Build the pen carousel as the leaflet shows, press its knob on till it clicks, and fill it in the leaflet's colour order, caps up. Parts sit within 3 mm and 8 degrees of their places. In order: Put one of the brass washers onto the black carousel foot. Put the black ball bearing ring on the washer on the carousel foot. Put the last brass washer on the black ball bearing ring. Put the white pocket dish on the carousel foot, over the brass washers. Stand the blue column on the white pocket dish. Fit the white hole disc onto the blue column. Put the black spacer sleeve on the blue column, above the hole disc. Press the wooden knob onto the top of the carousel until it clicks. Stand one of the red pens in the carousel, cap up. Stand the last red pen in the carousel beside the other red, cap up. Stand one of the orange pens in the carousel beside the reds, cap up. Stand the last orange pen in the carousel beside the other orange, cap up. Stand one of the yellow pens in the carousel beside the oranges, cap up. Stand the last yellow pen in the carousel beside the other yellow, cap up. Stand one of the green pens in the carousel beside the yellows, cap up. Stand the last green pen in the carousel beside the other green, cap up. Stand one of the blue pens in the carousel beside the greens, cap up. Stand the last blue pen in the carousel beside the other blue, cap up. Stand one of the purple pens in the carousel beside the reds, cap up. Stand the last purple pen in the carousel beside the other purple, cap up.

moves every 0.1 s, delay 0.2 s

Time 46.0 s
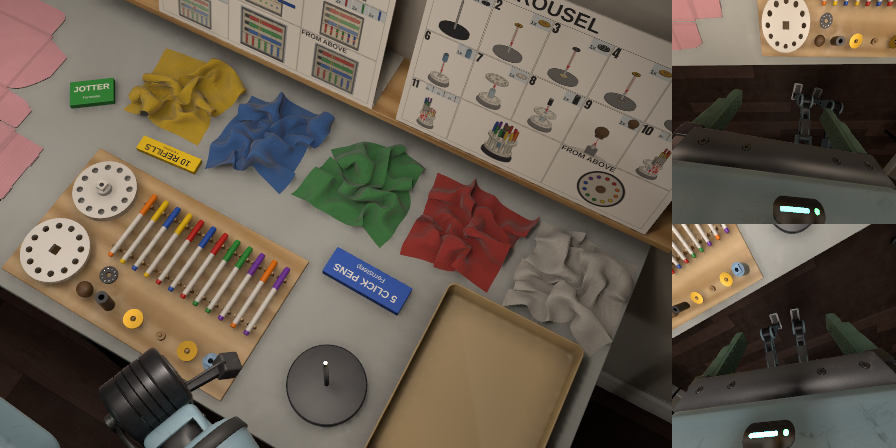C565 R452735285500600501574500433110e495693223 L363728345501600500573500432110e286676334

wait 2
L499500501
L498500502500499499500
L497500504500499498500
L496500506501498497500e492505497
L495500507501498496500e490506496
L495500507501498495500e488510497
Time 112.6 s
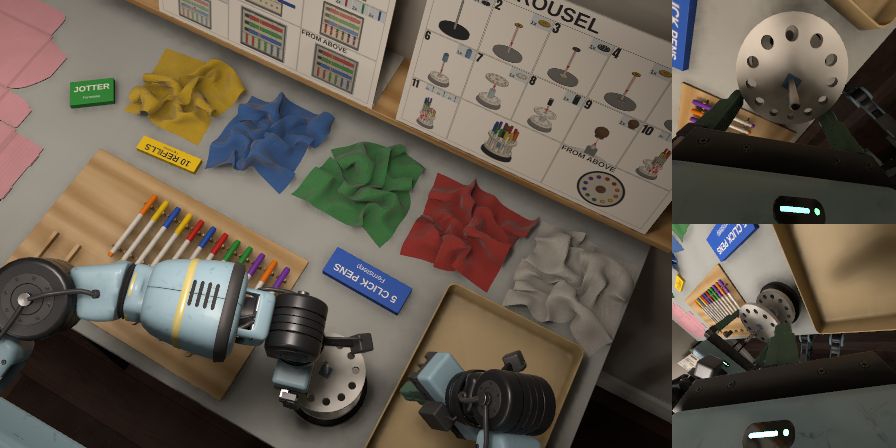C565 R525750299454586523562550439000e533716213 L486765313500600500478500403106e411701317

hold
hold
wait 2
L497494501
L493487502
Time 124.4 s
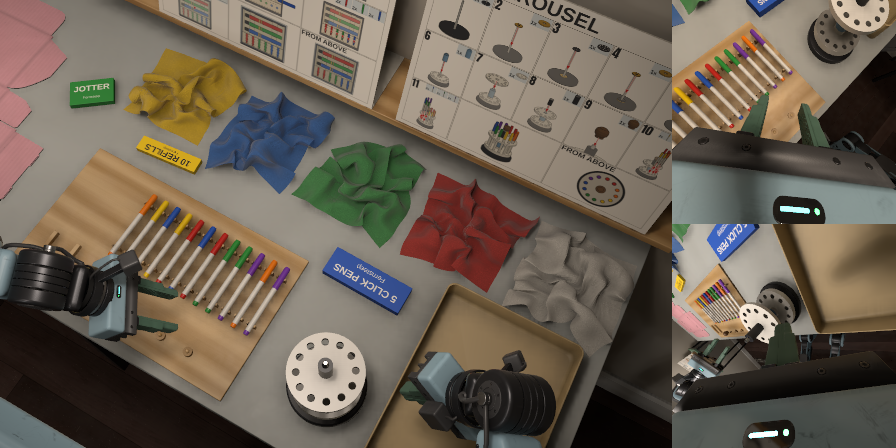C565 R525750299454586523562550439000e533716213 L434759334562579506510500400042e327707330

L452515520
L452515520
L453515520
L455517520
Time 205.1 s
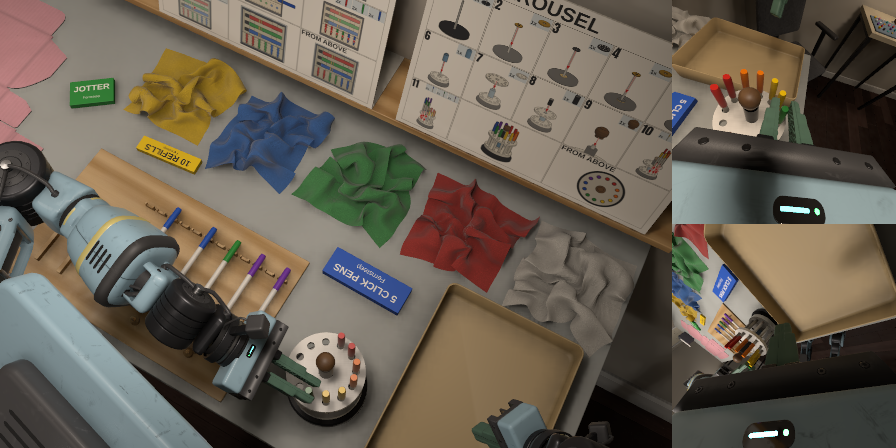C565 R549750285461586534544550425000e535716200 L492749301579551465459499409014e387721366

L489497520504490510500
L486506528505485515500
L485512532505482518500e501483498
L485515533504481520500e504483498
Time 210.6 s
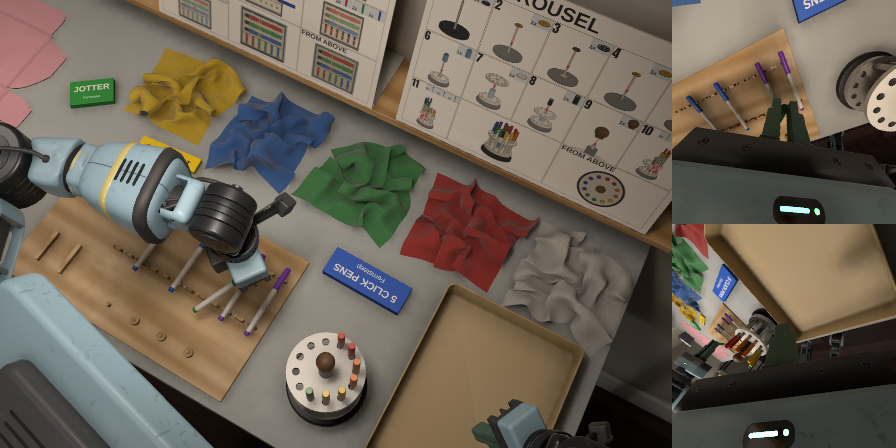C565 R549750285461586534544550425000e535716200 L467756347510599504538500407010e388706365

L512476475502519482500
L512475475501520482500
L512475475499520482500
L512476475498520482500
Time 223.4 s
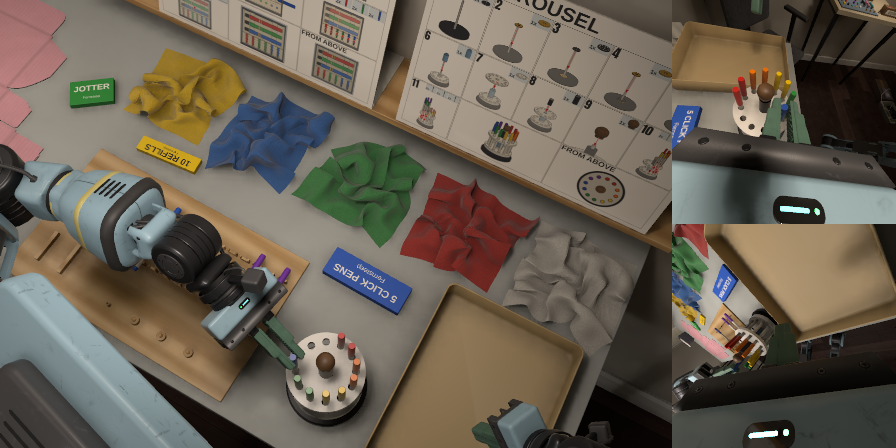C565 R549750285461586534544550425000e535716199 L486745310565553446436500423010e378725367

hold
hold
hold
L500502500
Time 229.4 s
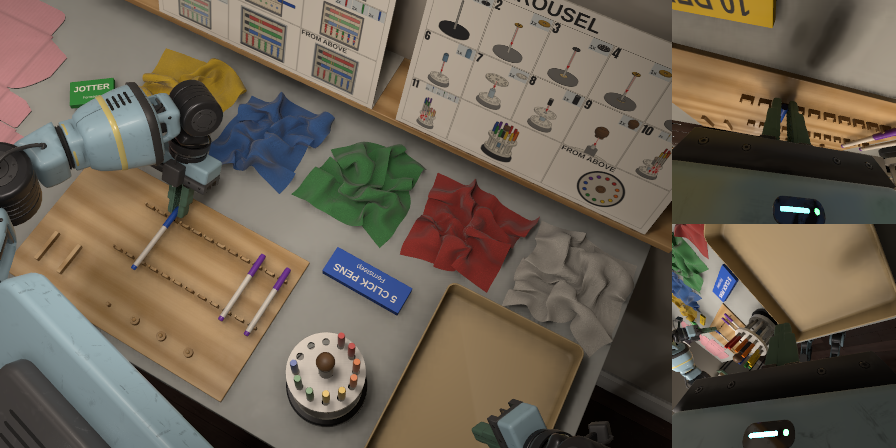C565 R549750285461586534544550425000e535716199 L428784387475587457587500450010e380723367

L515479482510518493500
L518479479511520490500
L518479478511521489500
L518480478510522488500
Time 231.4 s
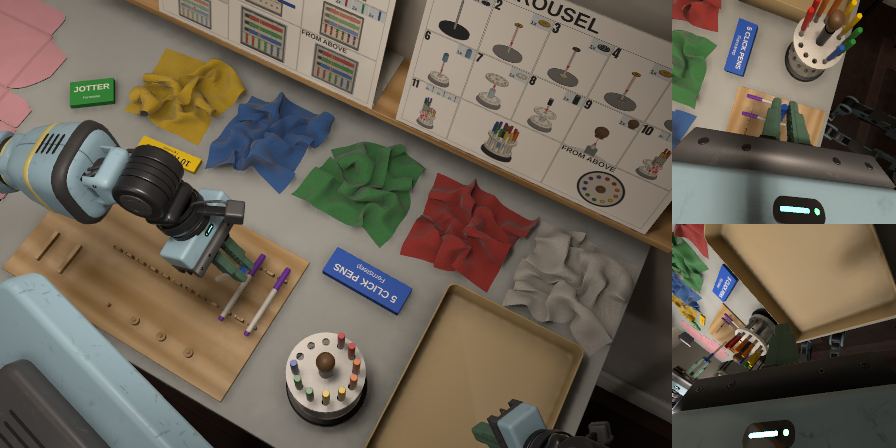C565 R549750285461586534544550425000e535716199 L467739340548584475454500411010e367712366

L519479476489522488500
L519480475489522489500
L522487471488521490500
L524495468488520492500
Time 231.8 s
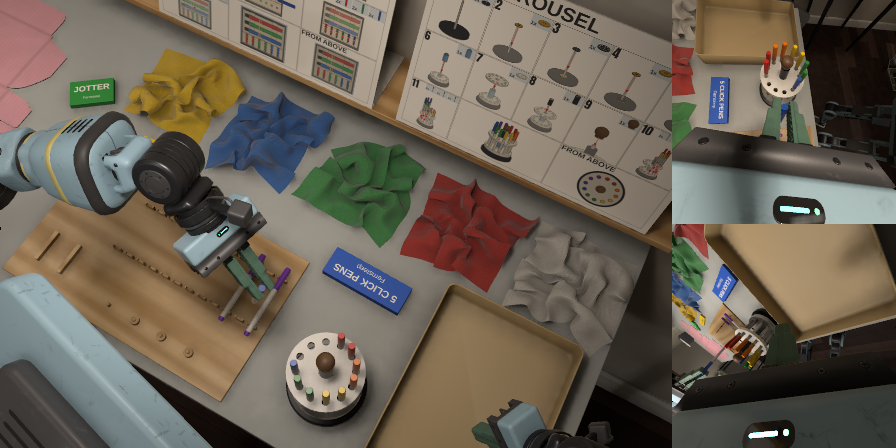C565 R549750285461586534544550425000e535716199 L475730330550568447428500431010e373714367

L522501471490516494500e534513497
L517503478493511496500e524509497
L509502488496505497500
hold
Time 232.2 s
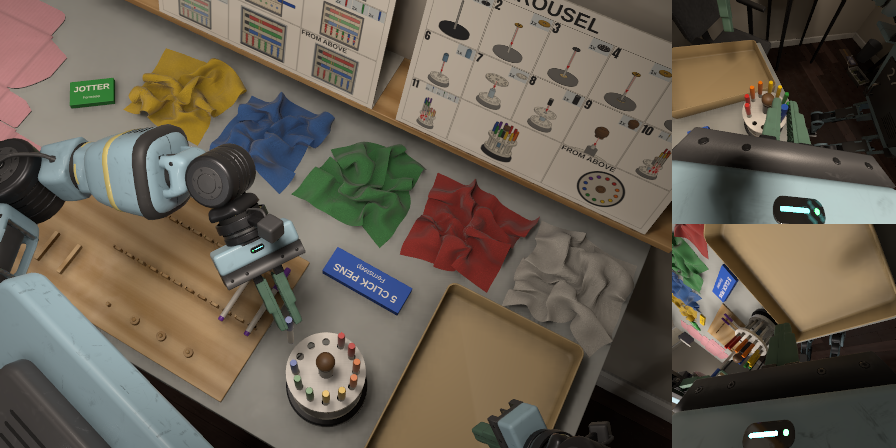C565 R549750285461586534544550425000e535716199 L485728318540553426412500452010e388719366

L499500500500500500500
hold
hold
hold
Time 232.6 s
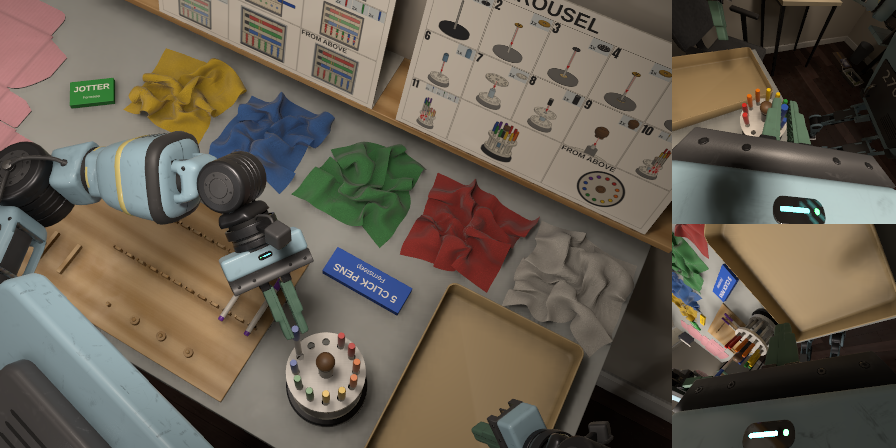C565 R549750285461586534544550425000e535717200 L486728316539551423411500455010e392721366

L500500501
hold
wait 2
L501501499499500500500
L501503499498500499500
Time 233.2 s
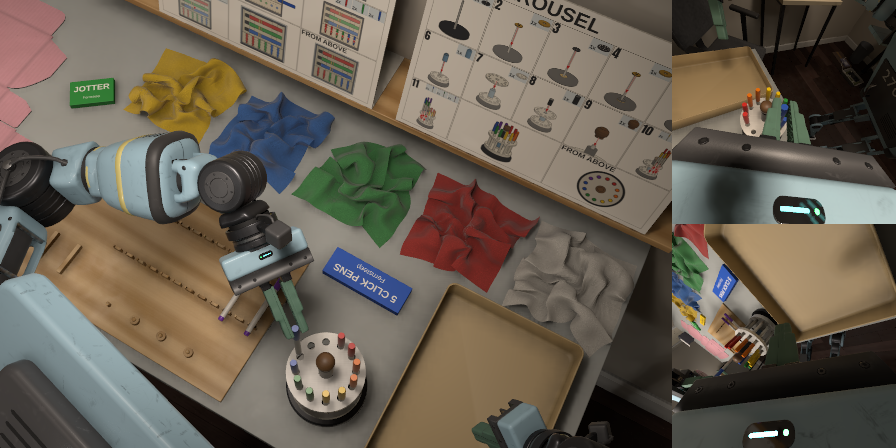C565 R549750285461586534544550425000e535717200 L486728316539551423411500455010e392721366

L500506499
L500511500
L500521500
L500531500
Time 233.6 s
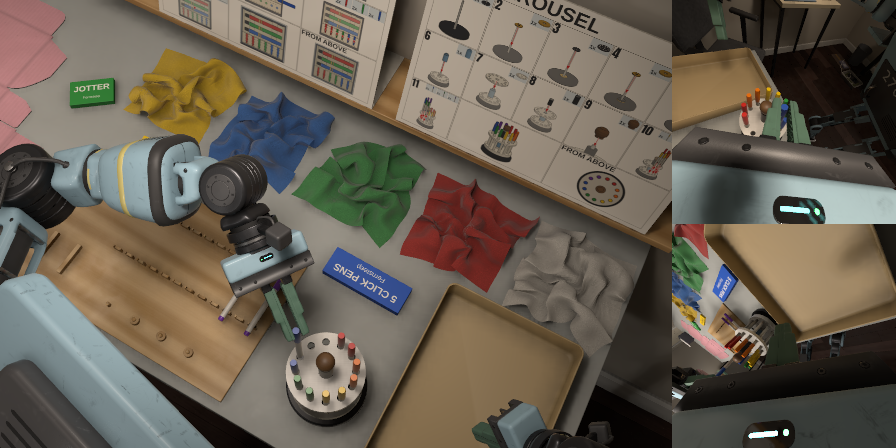C565 R549750285461586534544550425000e535717200 L487730316539550422411500455010e392722366

L500533500e496513499
L500530499e496510499
L500521499
L500514500
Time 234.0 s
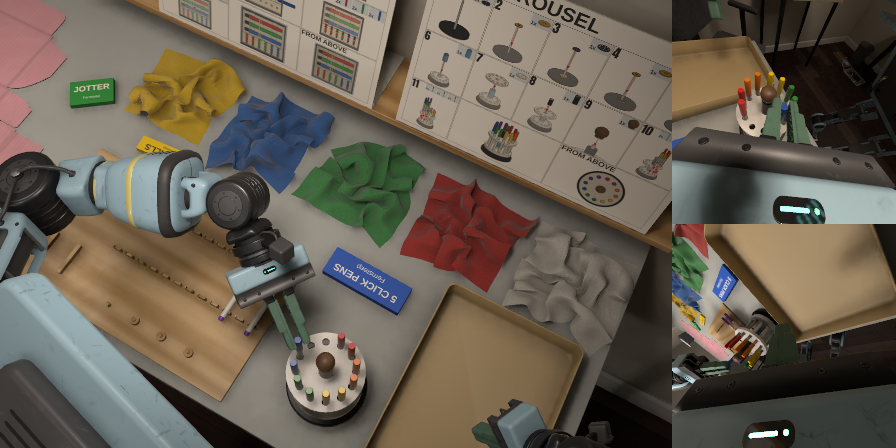C565 R549750285461586534544550425000e535716199 L487743316539550423411500455010e390728366

L500506500
hold
hold
hold
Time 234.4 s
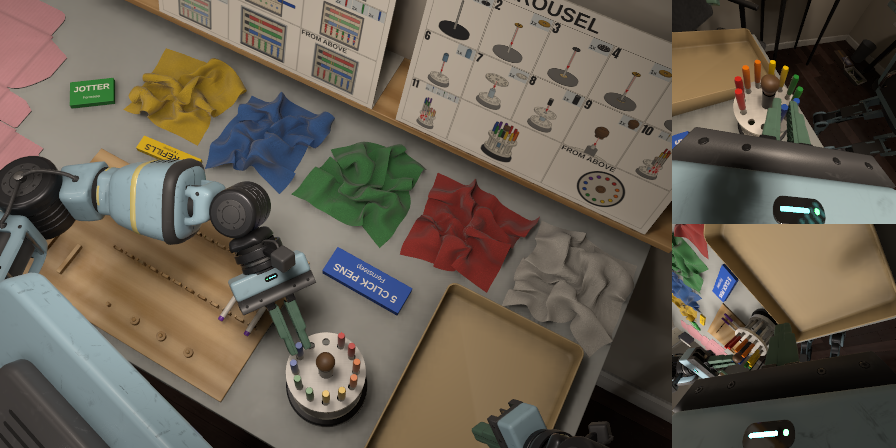C565 R549750285461586534544550425000e535716199 L487748315539550423411500455010e390730365

L500502500
L500503500500500500510
L500503500500500500504
hold
hold
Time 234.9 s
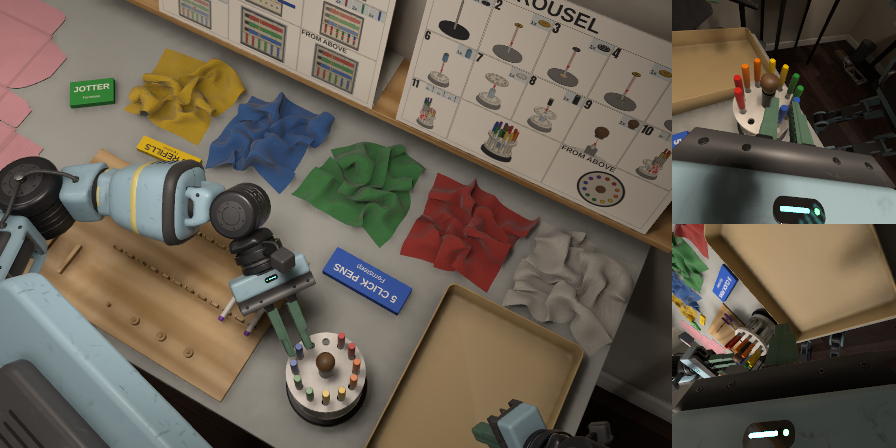C565 R549750285461586534544550425000e535716199 L487749315539550423411500455020e389731365

hold
hold
hold
hold
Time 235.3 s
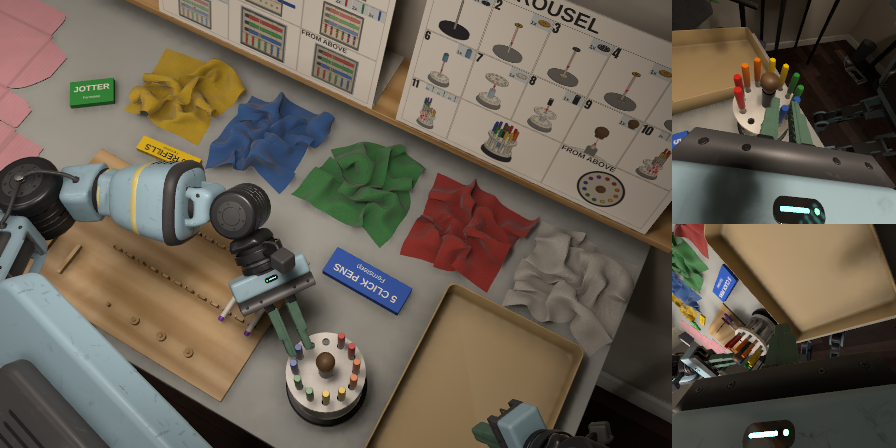C565 R549750285461586534544550425000e535716199 L487749315539550423411500455014e389731365

L499493502
L498486504500499500500
L498487507503494502500
L498494510507489504500
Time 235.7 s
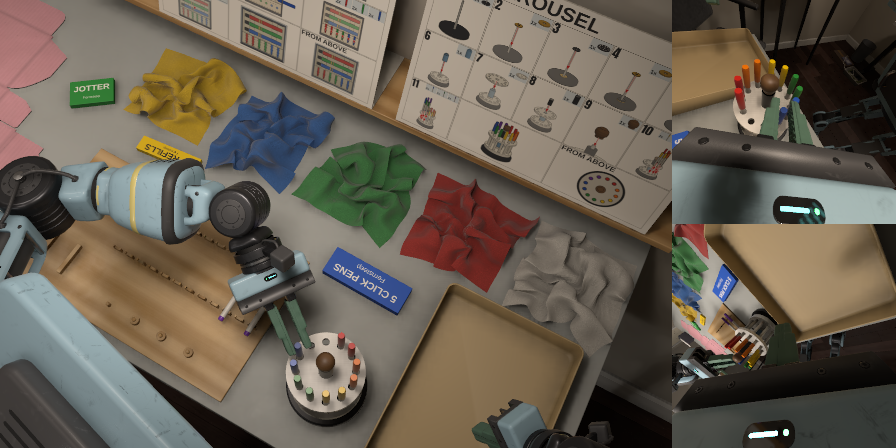C565 R549750285461586534544550425000e535716199 L486747316539550423411500455014e389730365

L498503514511484506500
L498510515512480509500e485478503
L498512516512478510500
L498513516511478511500
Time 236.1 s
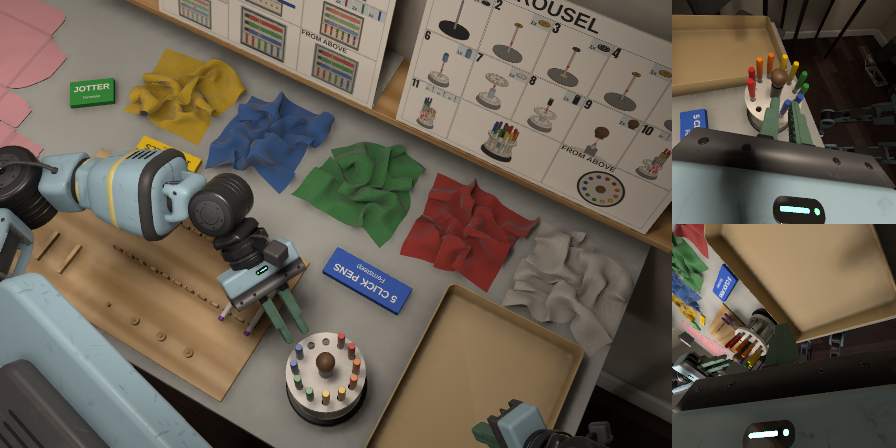C565 R549750285461586534544550425000e535716199 L485746321548561438421500439014e385725366

L498513516510478512500
L498513516510478513500
L497512515509478514500
L497513515507478514500e513485498
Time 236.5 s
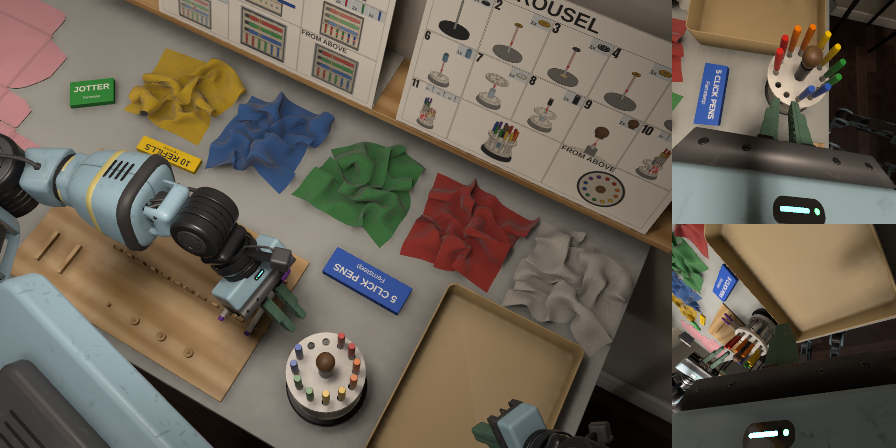C565 R549750285461586534544550425000e535716200 L484752328552578465445500416014e382717367

L497513515506478515500e517485497
L497512516505478516500e522487495
L497512515504478516500
L497513515502479516500
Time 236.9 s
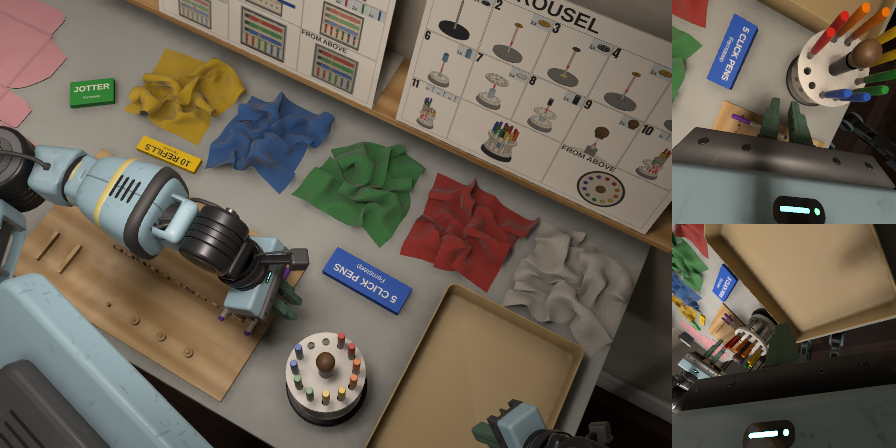C565 R549750285461586534544550425000e535716200 L483757334541591489475500403014e388710366

L497512515501479515500
L497512515500478515500
L496513514499478516500
L496513514497479516500e522499494
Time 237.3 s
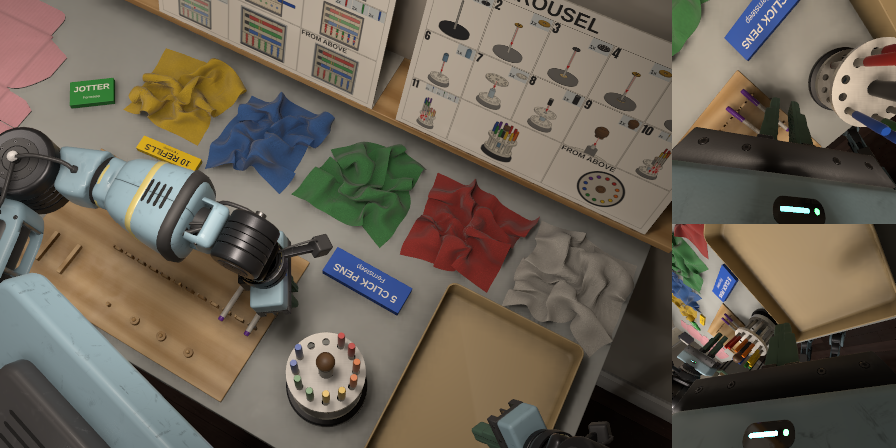C565 R549750285461586534544550425000e535716199 L482763341520598501508500400014e397707364

L497512514496479515500e520501494
L497512514495479515500e520504493
L496513514493479514500
L497512514493478513500
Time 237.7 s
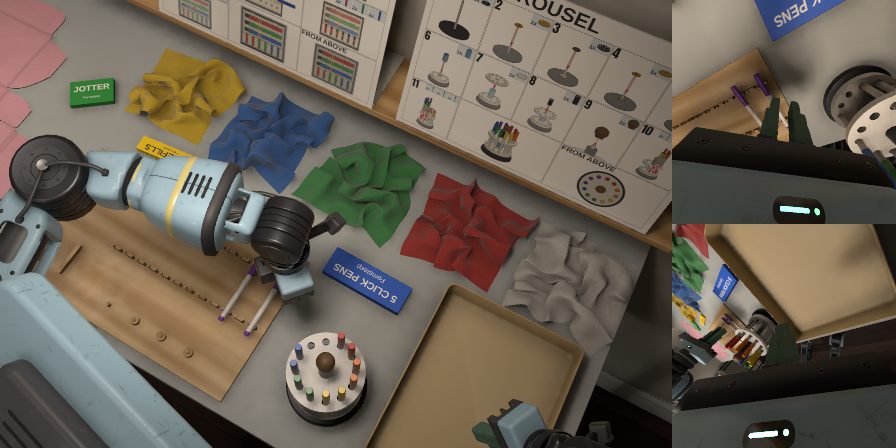C565 R549750285461586534544550425000e535716199 L480768347496600498539500408014e406707361

L497513513492478513500
L498512513490479512500
L498512513489479511500
L497512513489479510500
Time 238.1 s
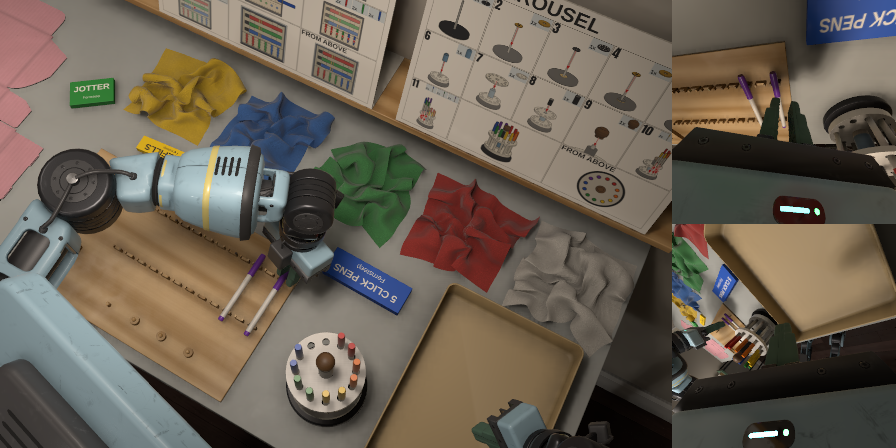C565 R549750285461586534544550425000e535716199 L479773353479596481567500426014e413712358

L497510511490482508500
L498508508492487506500
L500504504496493503500
hold
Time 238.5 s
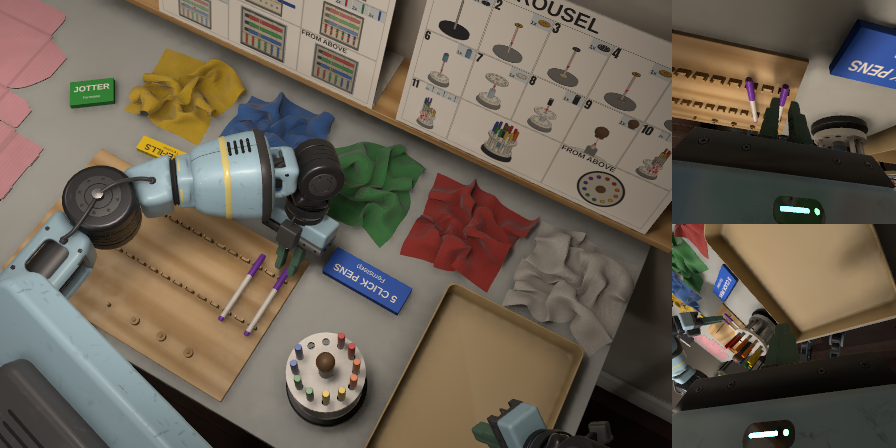C565 R549750285461586534544550425000e535716199 L477778358475588459585500448014e419719356

L500500500
hold
hold
hold
L500506500
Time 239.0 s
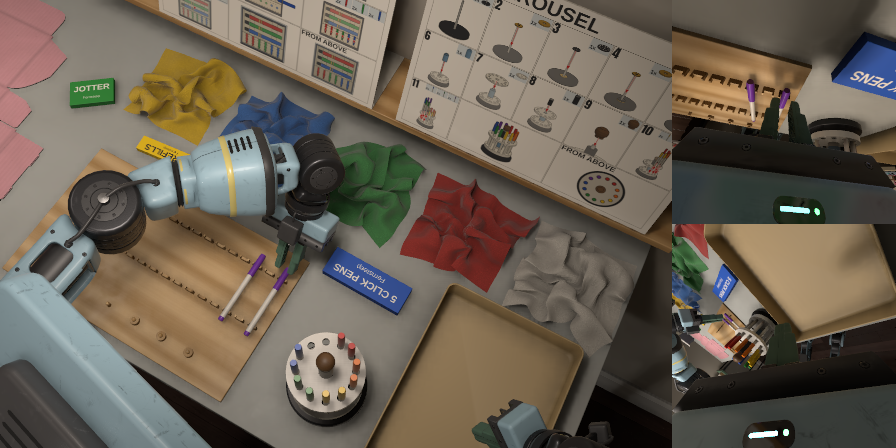C565 R549750285461586534544550425000e535716199 L477779359475587457587500451014e420721355

L500512500
L500513499
L500510500
L500507500
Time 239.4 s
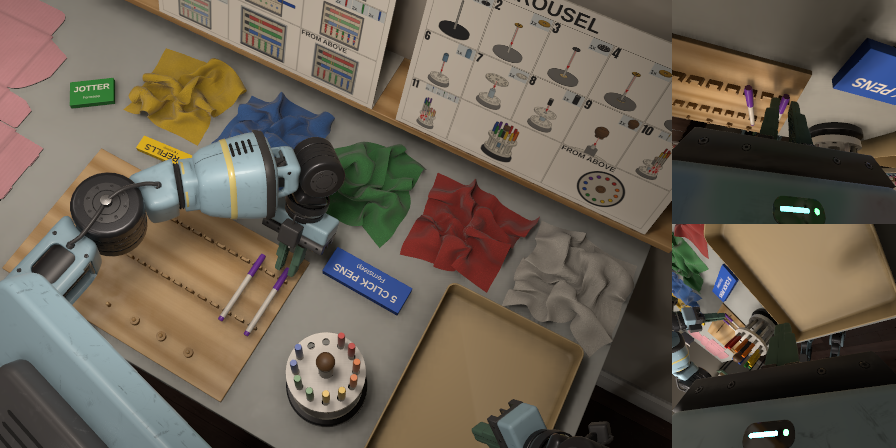C565 R549750285461586534544550425000e535716199 L477782358475587457587500451014e420723355

L500507500
hold
hold
hold
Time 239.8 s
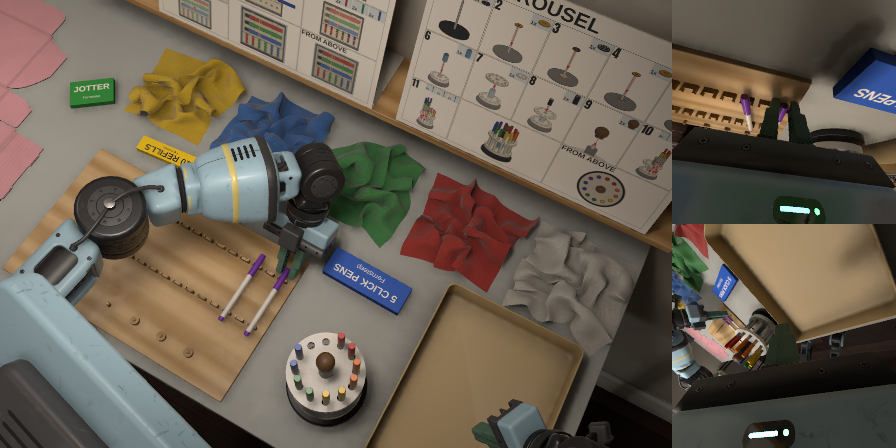C565 R549750285461586534544550425000e535716199 L477785358475587457587500451014e421724354

L500500500500500500486
hold
hold
hold
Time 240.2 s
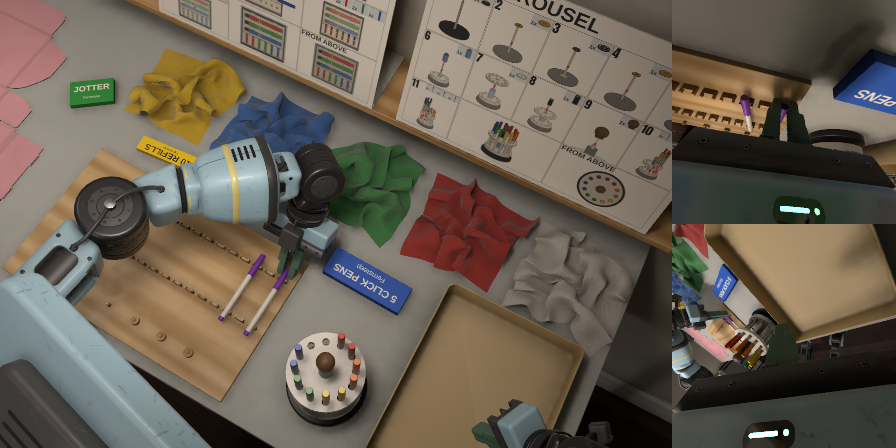C565 R549750285461586534544550425000e535716199 L477785359475587457587500451010e421725354

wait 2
L500493500e500493501
L500486499501501499500e498487503
L501480497505506497500
L503476494509511494500
L505474491512516491500
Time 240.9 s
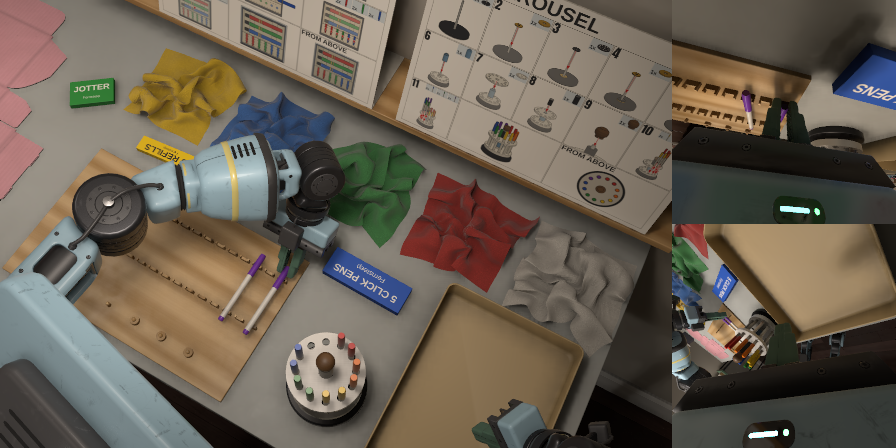C565 R549750285461586534544550425000e535716199 L478783358476587457587500450010e420722355

L506474490513518489500
L506474489513519487500
L506474489512519486500
L506474489511519485500
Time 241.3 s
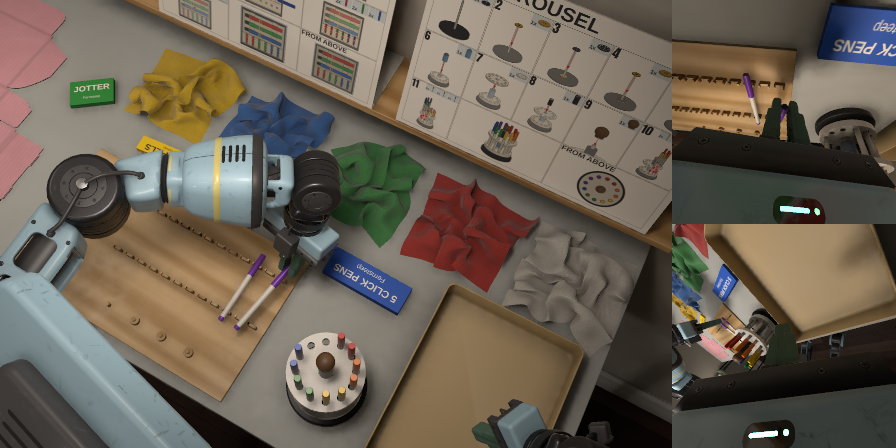C565 R549750285461586534544550425000e535716199 L479772355480595478574500433010e415712358

L507474489510519485500e482481504
L507474488509519484500
L506474488508519483500
L507474488506519483500
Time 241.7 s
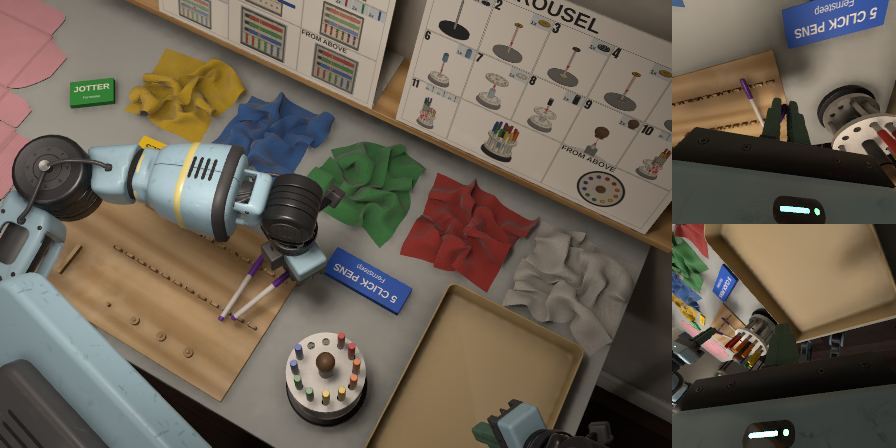C565 R549750285461586534544550425000e535716199 L482761350498600499552500414010e407704360

L507474488505519483500
L507474488504519482500
L507474488502520481500
L507474488501520481500e475501505
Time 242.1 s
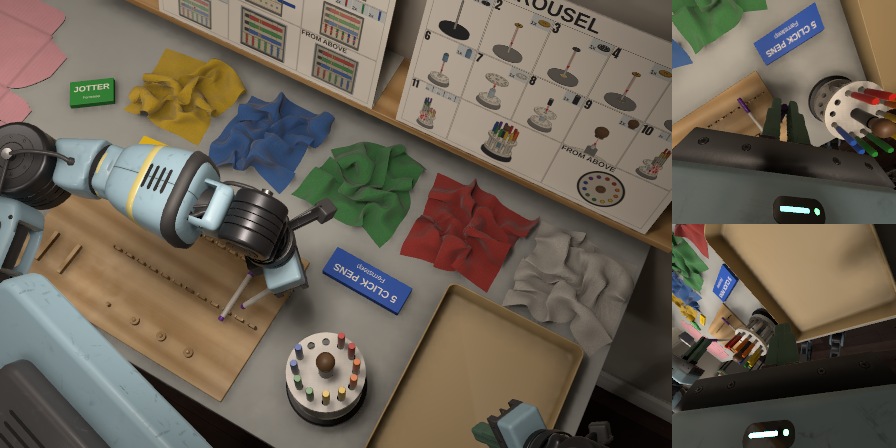C565 R549750285461586534544550425000e535716199 L485749345525597507525500403010e398701362

L506475487500519482500
L506474487498519482500
L507475486496519481500
L508478484495519481500
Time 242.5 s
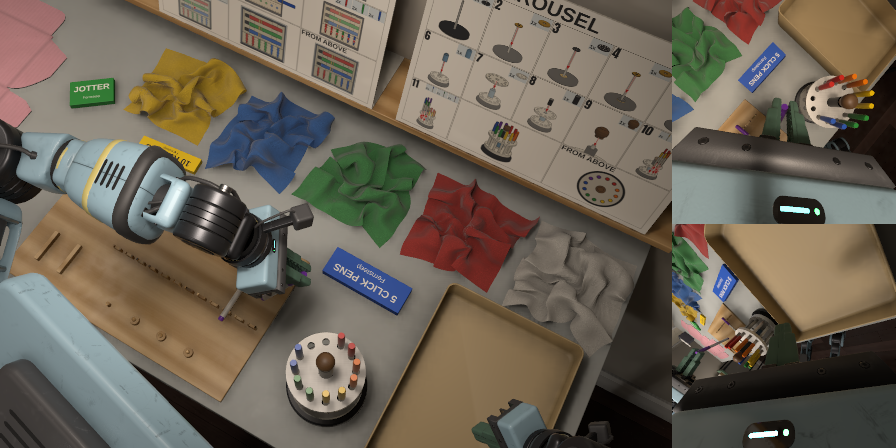C565 R549750285461586534544550425000e535716199 L488738339552586498496500400010e388701364

L509483480494519482500
L512491475493519483500
L513499472493517484500
L511503477494513488500e505516501
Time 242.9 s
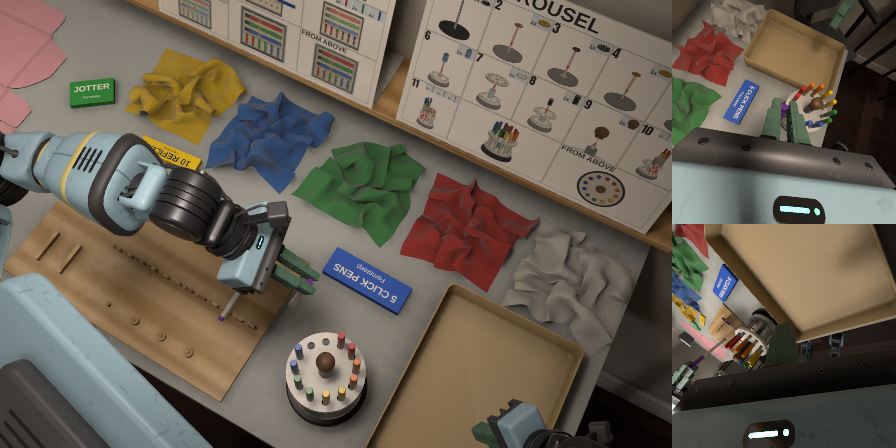C565 R549750285461586534544550425000e535716199 L491728332570567476468499405010e381708366

L507503484496509493500
L503501492498504496500
hold
L500500500500500500500
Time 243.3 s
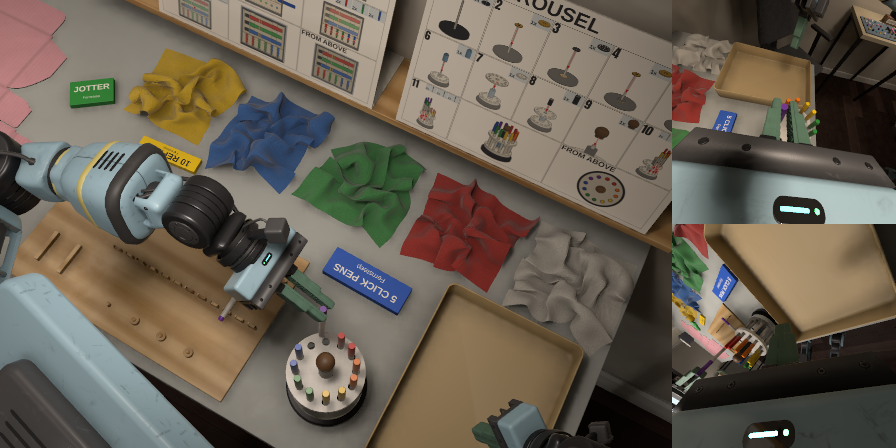C565 R549750285461586534544550425000e535716199 L496728323574552457449500414010e383715367

hold
hold
hold
hold
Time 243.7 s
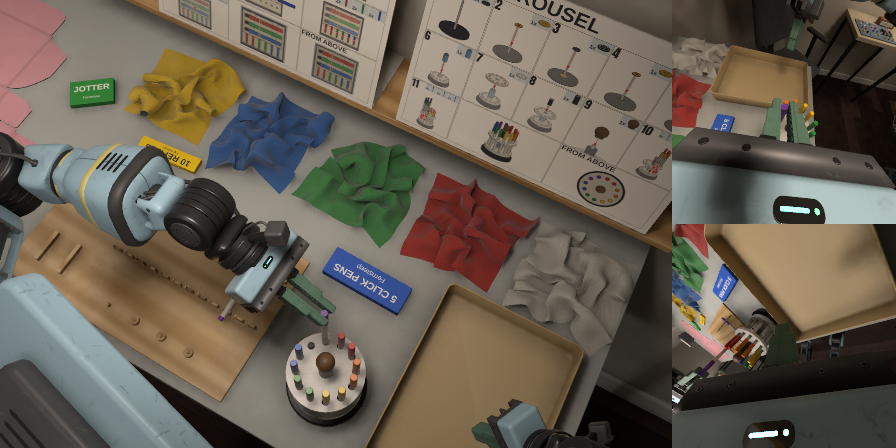C565 R549750285461586534544550425000e535716200 L497728322574550456449500414010e384715367

L500501500
L500503500499500499500
L500508500
L500512500
L500521500
L500530500
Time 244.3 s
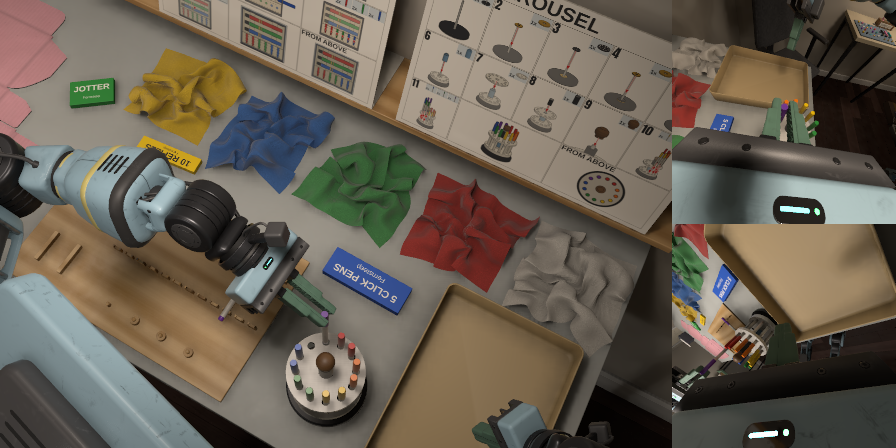C565 R549750285461586534544550425000e535716199 L497730322574550455449500414010e383717367

L500533500
L500530500e498509500
L500522499
L500513499
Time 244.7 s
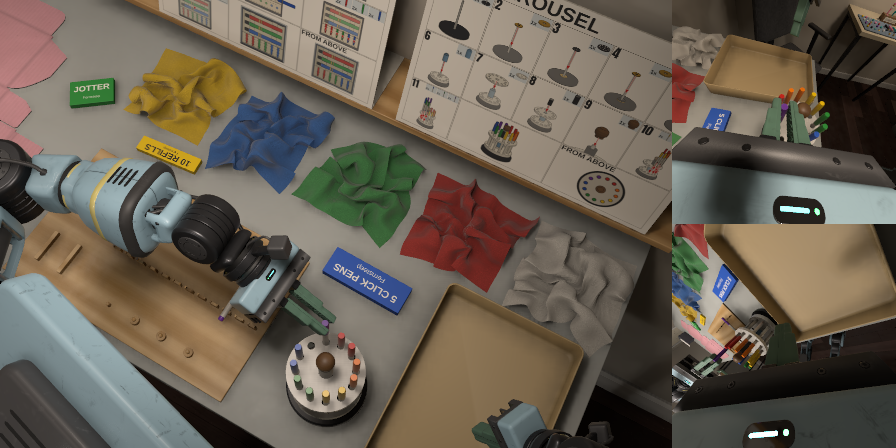C565 R549750285461586534544550425000e535716199 L497741322575550455449500414010e382722367

L500506500
hold
hold
hold
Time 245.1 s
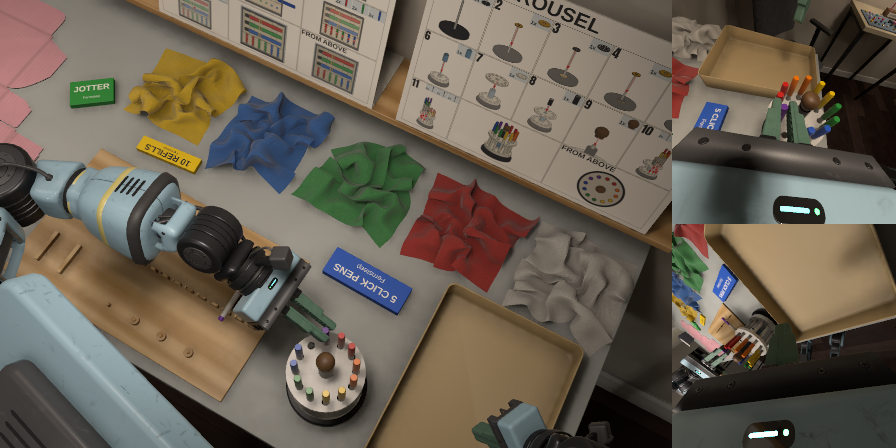C565 R549750285461586534544550425000e535717199 L497748322575550456449500414010e382724367

L500502500
L500504500500501500510
L500503500500501500504
L500501500
hold
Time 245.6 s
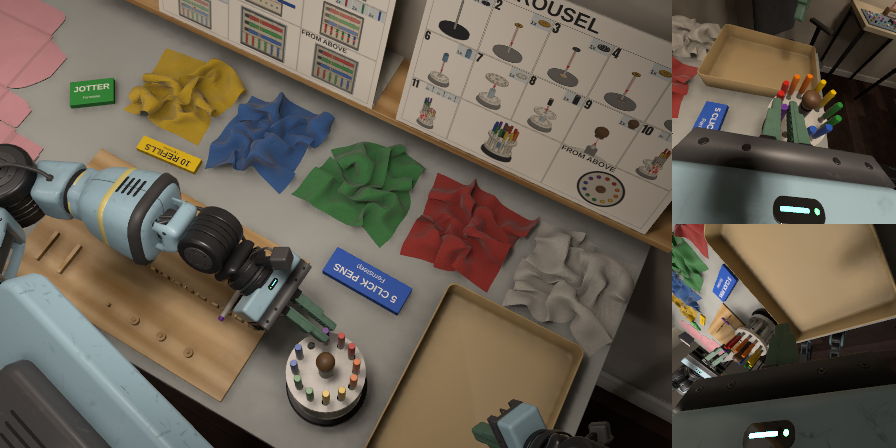C565 R549750285461586534544550425000e535717199 L497749322574550455448500414012e382724367

hold
hold
L498493501
L496486503500499501500
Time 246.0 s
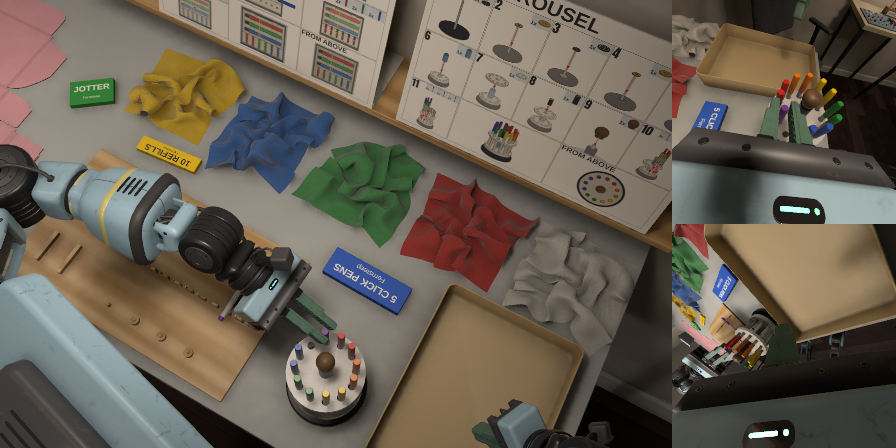C565 R549750285461586534544550425000e535717199 L497749322574550455448500415014e382725367

L494488507502495505500
L492496511505490509500
L490505515507485513500
L489512517507482516500
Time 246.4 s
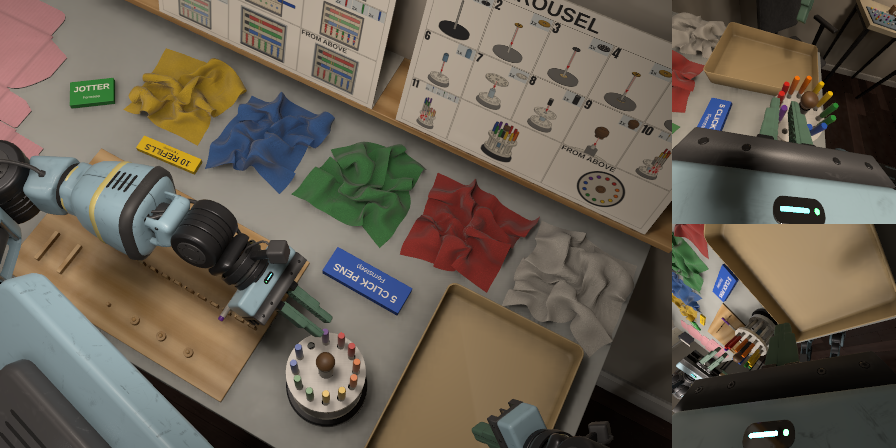C565 R549750285461586534544550425000e535717200 L495745324574554460452499412014e381722367

L489515519506481517500
L489515519505480518500e509483499
L488515520504480519500
L488515519503481519500
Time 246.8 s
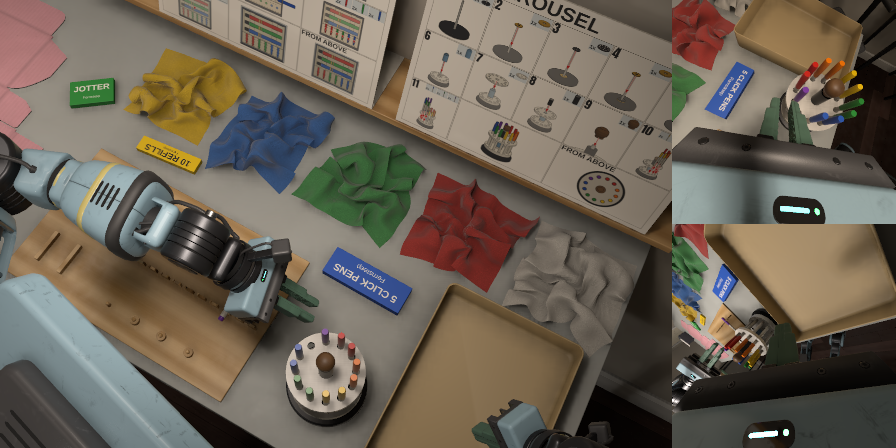C565 R549750285461586534544550425000e535717199 L490750331566574484477499403014e381714367

L488515518501481519500
L488515518500481519500
L488515518499481519500
L488515517497481519500
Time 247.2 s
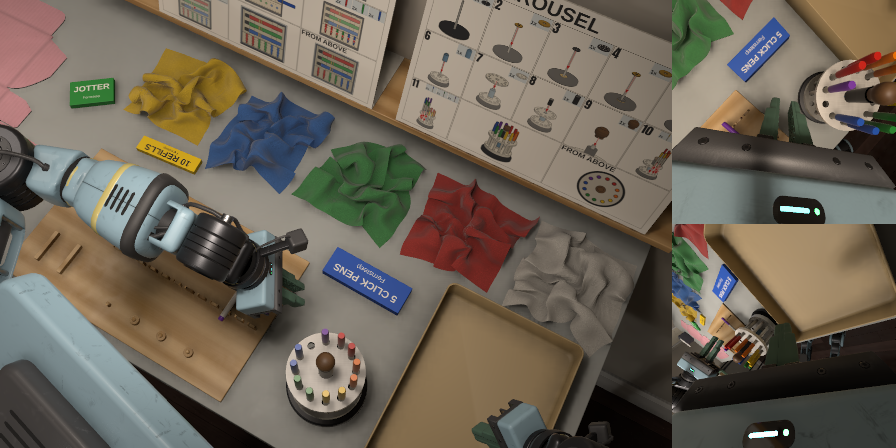C565 R549750285461586534544550425000e535716200 L484757339544590502507499400014e388709366

L488515517496481518500
L488515517495481518500e517497495
L488515517493481518500
L488514517492481517500
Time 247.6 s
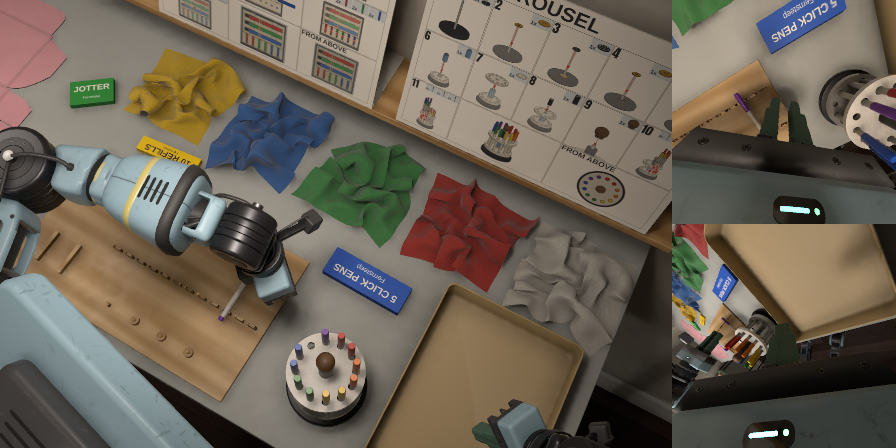C565 R549750285461586534544550425000e535716200 L479763347516598506535499406014e395708364

L488514517491481516500
L488515517490481515500
L488515517488481514500
L488515516487482514500
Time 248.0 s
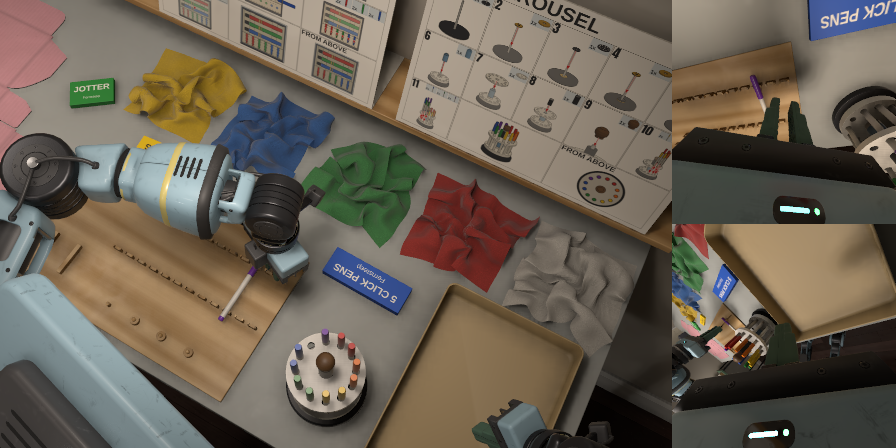C565 R549750285461586534544550425000e535717200 L474770354491599493560500420014e402709363

L488514516487482513500
L489513516487482512500
L491511513489485509500
L494508509492490505500
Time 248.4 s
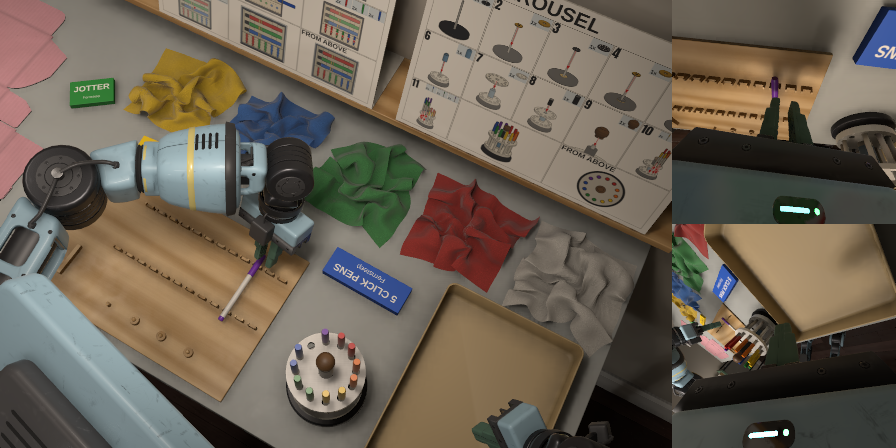C565 R549750285461586534544550425000e535717200 L468776361477592469580500440014e406716362

L497504504496495502500
hold
hold
L500500500500500500500
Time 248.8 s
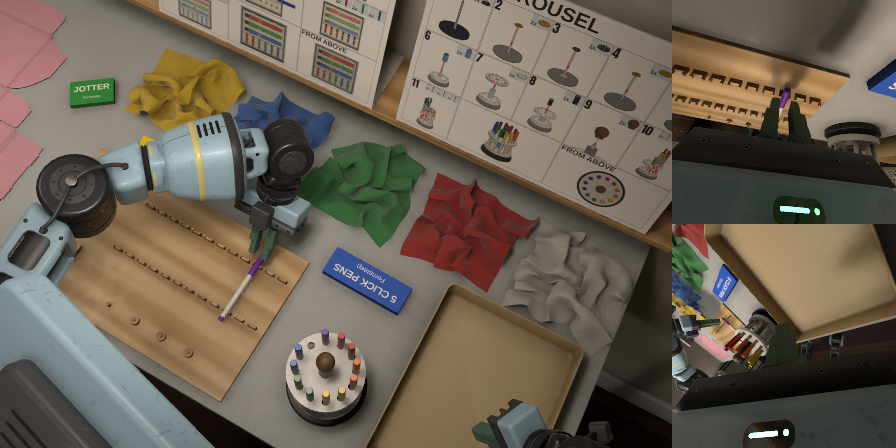C565 R549750285461586534544550425000e535717200 L466779365476587456587500451014e409721361

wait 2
L501507500e504500499
L501513500
L501513500
L500510500
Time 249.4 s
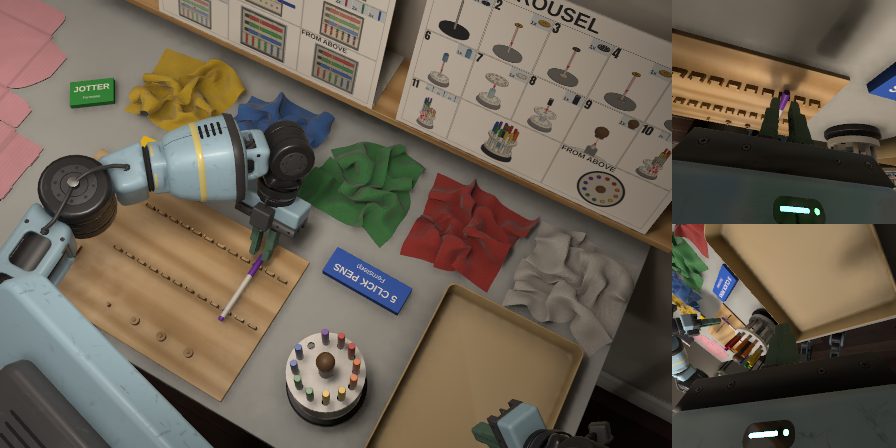C565 R549750285461586534544550425000e535717200 L466781365476587456587500451014e409721361

L500507500
L500506500
L500504500
hold
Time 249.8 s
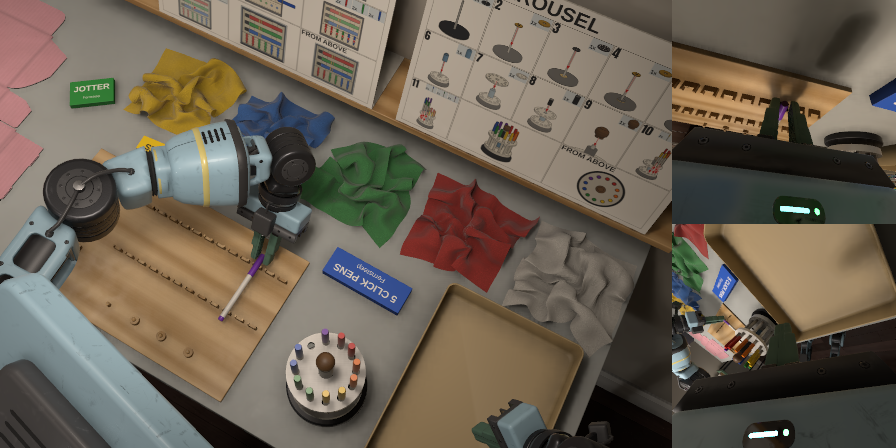C565 R549750285461586534544550425000e535717199 L466785365476587456587500451014e410723360

hold
L500500500500500500486
hold
hold
hold
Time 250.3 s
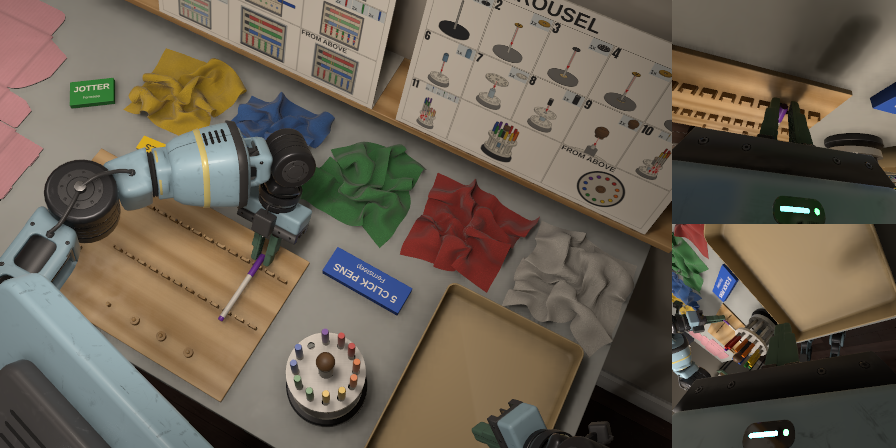C565 R549750285461586534544550425000e535716199 L466785365476587456587500451010e410723360

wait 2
L500493500
L500485499501502500500
L502478497505508497500
L504475494509514494500
